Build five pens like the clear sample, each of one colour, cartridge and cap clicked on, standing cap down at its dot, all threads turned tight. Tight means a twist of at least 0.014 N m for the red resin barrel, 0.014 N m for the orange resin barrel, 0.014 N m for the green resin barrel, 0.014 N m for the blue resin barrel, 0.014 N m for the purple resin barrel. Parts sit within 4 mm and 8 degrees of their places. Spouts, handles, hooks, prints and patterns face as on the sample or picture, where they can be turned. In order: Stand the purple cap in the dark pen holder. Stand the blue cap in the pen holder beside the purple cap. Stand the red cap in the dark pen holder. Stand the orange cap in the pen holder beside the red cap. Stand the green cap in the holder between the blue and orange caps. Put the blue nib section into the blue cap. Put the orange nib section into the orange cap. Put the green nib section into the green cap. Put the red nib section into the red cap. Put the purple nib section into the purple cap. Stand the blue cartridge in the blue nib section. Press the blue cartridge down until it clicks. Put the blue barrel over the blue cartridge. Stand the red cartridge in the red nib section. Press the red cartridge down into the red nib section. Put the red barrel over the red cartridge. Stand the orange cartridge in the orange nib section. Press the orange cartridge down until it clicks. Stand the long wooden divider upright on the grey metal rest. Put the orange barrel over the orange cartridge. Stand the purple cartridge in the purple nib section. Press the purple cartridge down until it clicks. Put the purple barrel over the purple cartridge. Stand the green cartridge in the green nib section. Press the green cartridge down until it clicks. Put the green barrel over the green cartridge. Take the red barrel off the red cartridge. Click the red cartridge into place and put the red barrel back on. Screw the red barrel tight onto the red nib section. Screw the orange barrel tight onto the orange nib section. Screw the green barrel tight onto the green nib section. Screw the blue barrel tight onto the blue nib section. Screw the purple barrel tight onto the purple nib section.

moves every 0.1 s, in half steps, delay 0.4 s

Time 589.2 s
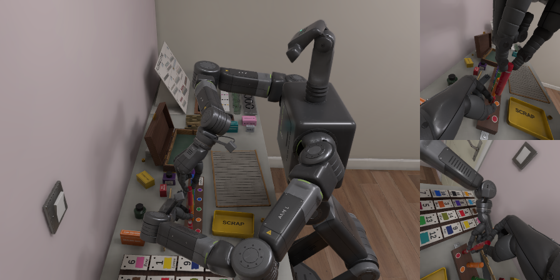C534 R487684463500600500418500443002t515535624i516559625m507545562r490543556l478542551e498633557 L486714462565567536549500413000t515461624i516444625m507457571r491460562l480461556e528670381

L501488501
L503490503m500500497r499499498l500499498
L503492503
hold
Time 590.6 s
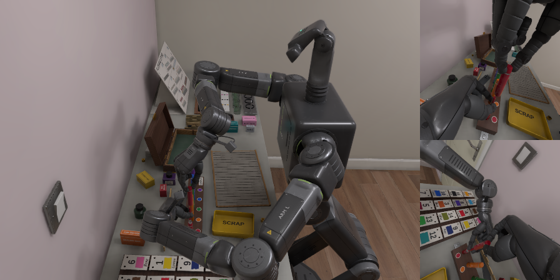C534 R487684463500600500418500443002t515535624i516559625m507545562r490543556l478542551e498633557 L486713462565567536549500413000t515461624i516444625m507455563r490458556l478459551e528670381

L501498501
hold
R509496505 Lt501496499i501504499
R523494511 Lt499500500i500501500
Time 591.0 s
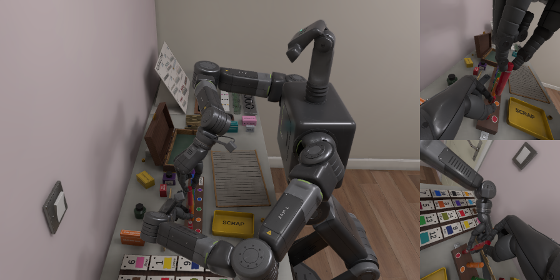C534 R487684463500600500418500443002t515535624i516559625m507545562r490543556l478542551e498633557 L486714462565567536549500413000t515461624i516444625m507455563r490458556l478459551e528671381

R542492523 L501496501t500501500i500499500
R556490540 L499494501t500502500i500498500
R561494558 L494488497t500502500i499497500
R552498572t502511497e508492558 L489482495t500503500i499497500
R544502581e513494568 L483474492t500508500i499492500m500501504r500500503l500500502
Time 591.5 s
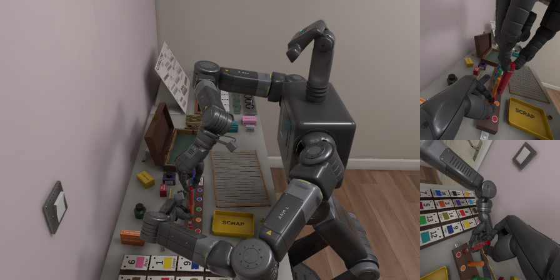C534 R489684464500600500418500443002t515535624i516559625m507545562r490543556l478542551e499633558 L486714462565567536549500413000t515462624i516443626m507455563r490458556l478459551e528671381

R537504583e516496573 L476466488t500508500r500501504l500501503
R533504573 L477468489m500501508r500503505l501502506
R529504556 L487482493r500501506
R523502536 L499494499l500500503
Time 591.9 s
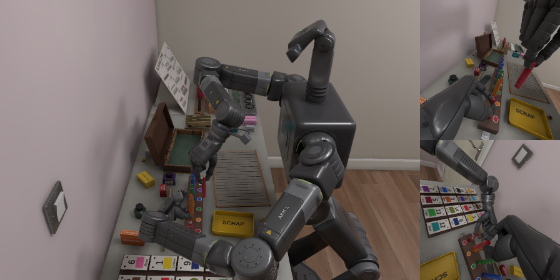C534 R500683475499600500418499443002t515535624i516559625m507545562r490543556l478542551e500631569 L484712461565567536549500413002t515465624i516440626m507455563r490458556l478459551e527670382

Lt500501500m499499503r500499503l500500502
Lm499500502r500500502l500500502
R501498501 Lm500500502
Lm500500502
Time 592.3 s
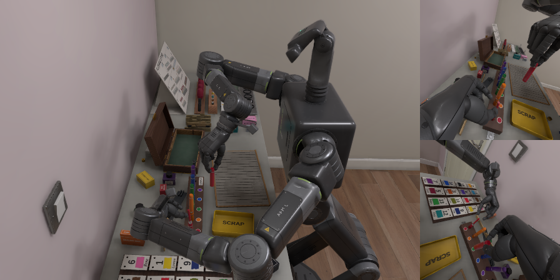C534 R506684488500600500418499443002t515535624i516559625m507545562r490543556l478542551e503632579 L480707459565567536549500413012t515472624i515434626m507457571r490460563l479461557e526668382

L503494503499500501500t500502500i500498500r500500501
L507482504496500507500t500508500i500493500
L511468503492502517500t500510500i500490500e510472481
L521460501484504531500e521458470
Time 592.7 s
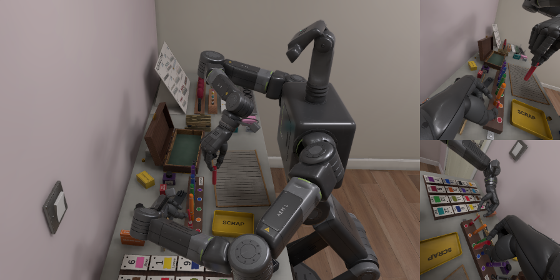C534 R506685489500600500418500443002t516535624i516559625m507545562r490543556l478542551e503632580 L480707459565567536549500413012t515473624i515434626m506457573r490460565l478460559e526668382

L531460502475506546500
L537466505471506556500
L541476506469506561500
L541488506469506561500
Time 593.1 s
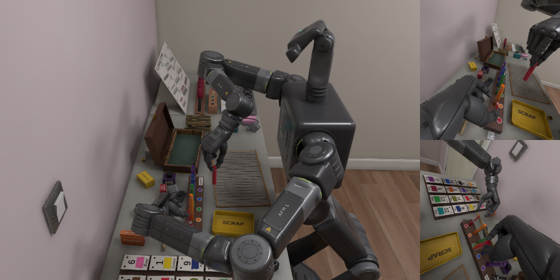C534 R506685490500600500418500443002t516535624i516559625m507545562r490543556l478542551e503632580 L481704459560573533548500412024t515480624i515426626m506456574r490460566l478460559e528664379

L540500505473506557500
L533512504478506546500
L521522504484504531500
L511518503490502516500
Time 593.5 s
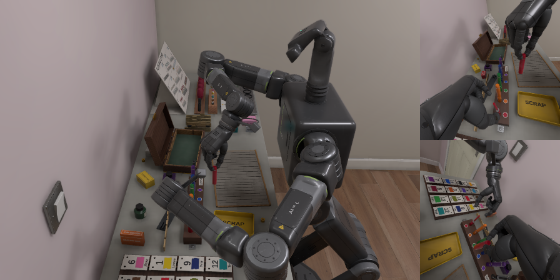C534 R506685490500600500418500443002t516535624i516559625m507545562r490543556l478542551e503632580 L487699459529595514545500411028t515483624i515423626m506456574r490460566l478460559e535656372

R500498503
hold
L500498503500500500500
hold
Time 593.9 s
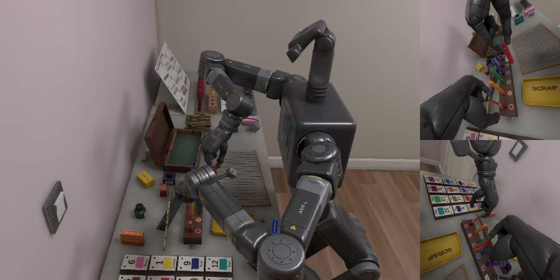C534 R507685489500600500418500443002t516535624i516559625m507545562r490543556l478542551e503632580 L491702459501600500542500409028t515483624i515423626m506456574r490460566l478460559e539655370

hold
L500518500
L500536500
L499544501
L499536501
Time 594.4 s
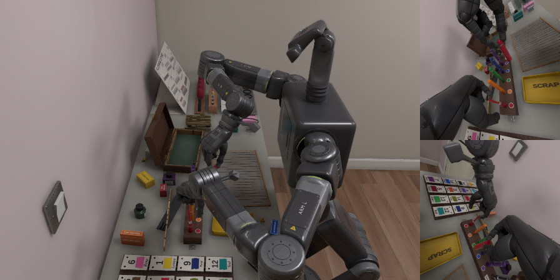C534 R506684490500600500418500443002t516535624i516559625m507545562r490543556l478542551e503632580 L491703459500600500542500409028t515483624i515423626m506456574r490460566l478460559e539655370

L499526501
L500518500
L501512501
L501510501
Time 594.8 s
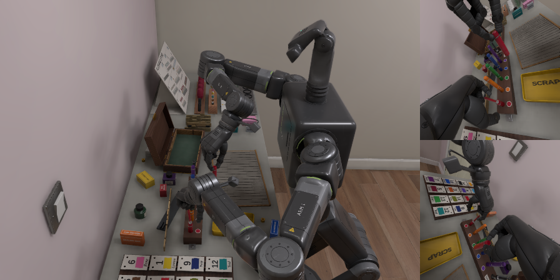C534 R506684490500600500418500443002t516535624i516559625m507545562r490543556l478542551e503632580 L491710459500600500542500409028t515483624i515423626m506456574r490460566l478460559e539658370

L503504503
L504500504
L507500504
L509500503
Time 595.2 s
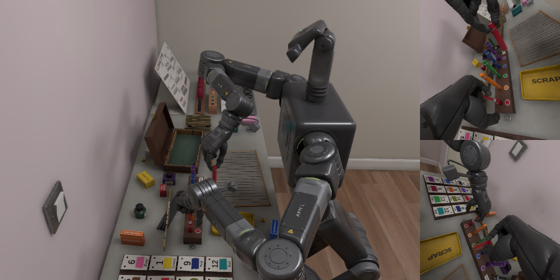C534 R506684490500600500418500443002t516535624i516559625m507545562r490543556l478542551e503632580 L490713458500600500542500409028t515483624i515423626m506456574r490460566l478460559e539659370

hold
hold
hold
L500506503
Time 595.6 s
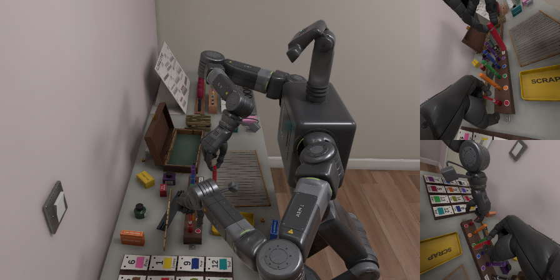C534 R506684490500600500418500443002t516535624i516559625m507545562r490543556l478542551e503632580 L491713459500600500542500409028t515483624i515423626m506456574r490460566l478460559e540659370

L500512503
L501518501m500500501e497498500
L503522500
L503528497
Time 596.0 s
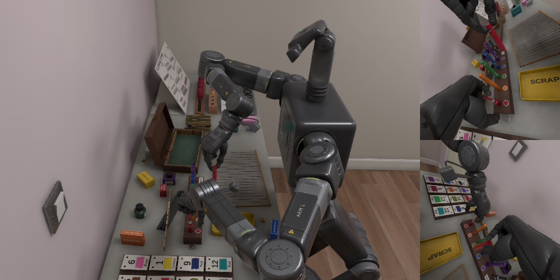C534 R506684490500600500418500443002t516535624i516559625m507545562r490543556l478542551e503632580 L492714459500600500542500409028t515483624i515423626m506456574r490460566l478460559e540659370

L504532496
Lm500500503
hold
Lm500500504
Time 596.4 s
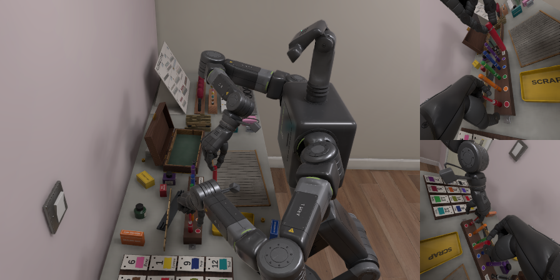C534 R507684490500600500418500443002t516535624i516559625m507545562r490543556l478542551e503632580 L491714460498600501541502409028t515483624i515423626m506456572r490460566l478460559e540658370

L503530494
Lm499500505
L504518493
L506498494
L506466497m500500505
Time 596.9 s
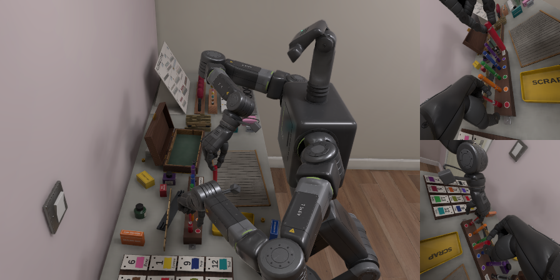C534 R507684490500600500418500443002t516535624i516559625m507545562r490543556l478542551e503632580 L491714460497600502541503409028t515483624i515423626m506456572r490460566l478460559e540659370

L506430503m500500503
L504422504m500500499
L504452504m500500497
hold
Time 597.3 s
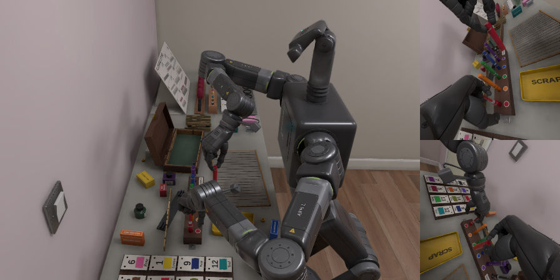C534 R507685490500600500418500443002t516535624i516559625m507545562r490543556l478542551e503632580 L492714459499600500542501409028t515483624i515423626m506457576r490460566l478460559e540658370

hold
hold
hold
hold
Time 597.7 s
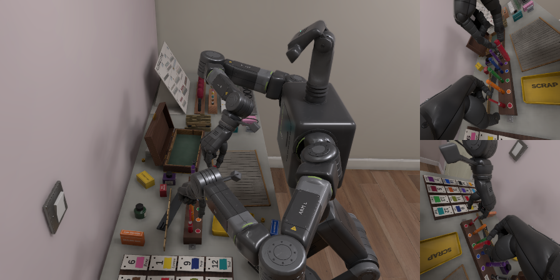C534 R506684490500600500418500443002t516535624i516559625m507545562r490543556l478542551e503632580 L492702459500600500542500409028t515483624i515423626m506457575r490460566l478460559e539655370

hold
hold
hold
hold
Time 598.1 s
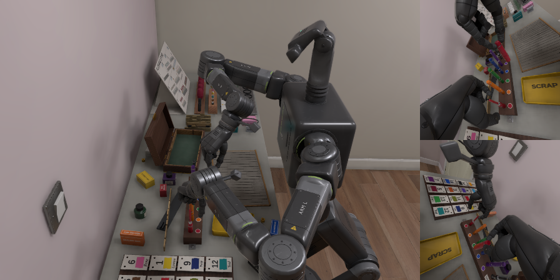C534 R506684489500600500418500443002t516535624i516559625m507545562r490543556l478542551e503632580 L492703459500600500542500409028t515483624i515423626m506457575r490460566l478460559e539655370

hold
hold
R496490493500504500500i501491497 L497486500500498497500
R487482482500508500500 L490476493500494492500
R469480460500516500500t502510497i500492498 L474480481501486482500
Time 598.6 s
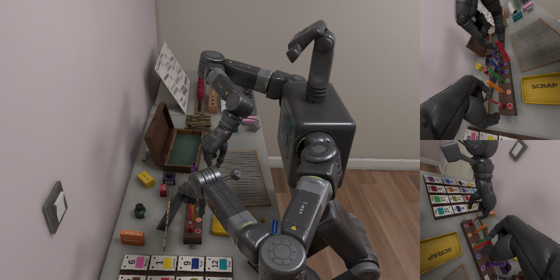C534 R506684490500600500418500443002t516535624i516559625m507545562r490543556l478542551e503632580 L492703459500600500542500409028t515483624i515423626m506457575r490460566l478460559e539655370

R455486440501522501500t502509497 L458500468504480470500
R443496423501528501500 L443522459503474459500
R439504416503532503500t501508497 L435540452505470452500
R442514422501530501500e492500398 L440546453503470453500
R449520432501526501500 L447546457503472459500
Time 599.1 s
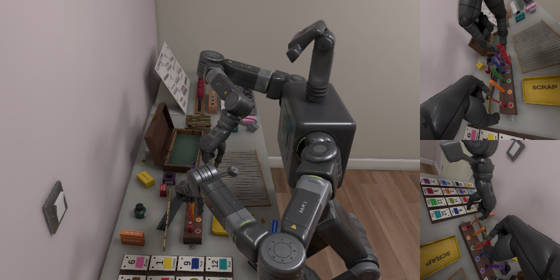C534 R502682484500600500414500449002t516536624i516560625m507545562r490543556l478542551e501630571 L490700457508600500547496412028t515483624i515423626m506457575r490460566l478460559e538654370

R467526454500518503500 L461536471501480470500
R481526474500512503500 L474526481500486480500
R493516490 L489512492
L499502499500496497500e500494500
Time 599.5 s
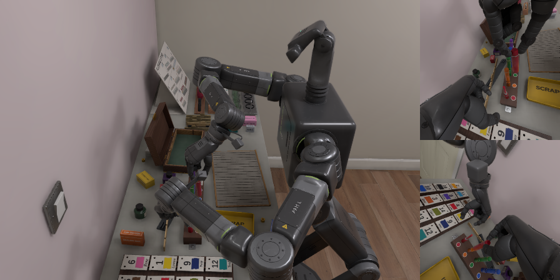C534 R490684468500600502405501467002t516536624i516560626m507545562r490543556l478542551e499630552 L478707447538592508560482422028t515483624i515423626m506457575r490460566l478460559e532658375

R503498503 L501498501
Rt500507498
hold
R501502501499500504500
